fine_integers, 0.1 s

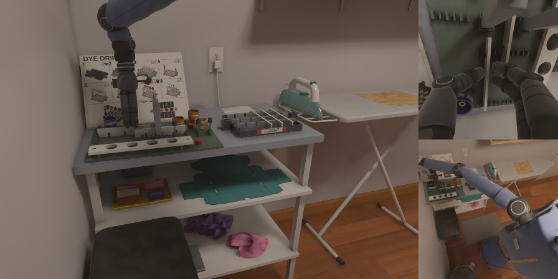R 522 -1049 59, 3 16 -99, 13 98 16, 13, tips 0 -18 177, 15 17 178, -15 17 178. Base. Camera 619 -34 402, -34 -86 -39, -93 37 0
52170,-104852,5881,2084,31054,2485,1253,0,-1811,17686,1517,1679,17803,-1517,1704,17809,0,0,0

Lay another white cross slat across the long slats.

52359,-104896,4853,2060,31065,2500,1251,0,-1818,17684,1517,1620,17794,-1517,1712,17804,-6,1,2
